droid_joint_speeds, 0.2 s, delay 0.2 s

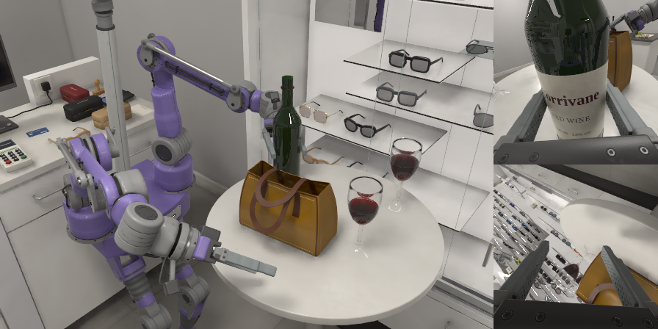R joints 19 39 70 64 64 -128, 725 -223 1186, 62 62 -48, -74 27 -61, 80. L joints 17 -8 102 89 56 86, 515 133 1203, 77 -62 -12, -63 -78 -1, 71. Torso joints 292. Camera 1143 -686 1803, -59 62 -53, 74 67 -3

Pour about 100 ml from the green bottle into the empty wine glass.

[0.00, 0.00, 0.00, 0.00, 0.00, 0.00, 0.00, -0.12, 0.08, -0.54, 0.04, -0.05, 0.49, 0.23, 0.000]
